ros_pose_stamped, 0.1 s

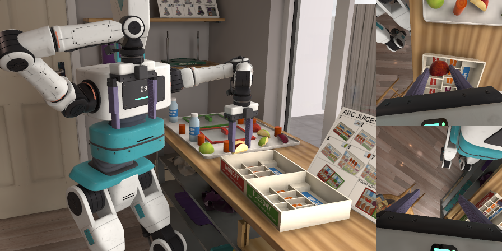R 316 -197 1098, 0 0 -100, 0 100 0, 128. L 392 252 907, 0 0 -100, 27 96 0, 67. Base. Camera 1111 -876 1394, -63 72 -29, 75 66 0
right_pose: {position: {x: 0.3157, y: -0.1972, z: 1.0976}, orientation: {x: 0.000, y: -1.000, z: 0.000, w: 0.000}}
right_gripper: {position: 0.1280}
left_pose: {position: {x: 0.3921, y: 0.2517, z: 0.9071}, orientation: {x: 0.135, y: 0.991, z: 0.001, w: 0.001}}
left_gripper: {position: 0.0670}
base: {forward: 0.0000, left: 0.0000, turn_left: 0.000}

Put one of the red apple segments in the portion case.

right_pose: {position: {x: 0.3158, y: -0.1972, z: 1.0976}, orientation: {x: 0.000, y: -1.000, z: 0.000, w: 0.000}}
left_pose: {position: {x: 0.3914, y: 0.2428, z: 0.9011}, orientation: {x: 0.225, y: 0.974, z: 0.001, w: 0.002}}
left_gripper: {position: 0.0639}
